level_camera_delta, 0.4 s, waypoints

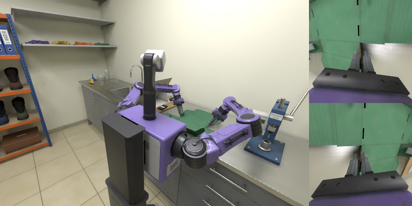R 440 530 918, -39 89 23, -79 -45 42, 12. L 244 531 1104, 25 89 -38, -47 46 75, 11. Base. Camera 579, 1 37 93, 100 -2 0

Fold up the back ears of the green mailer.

R500500478552445485495 L478500498517556449496 B500500501
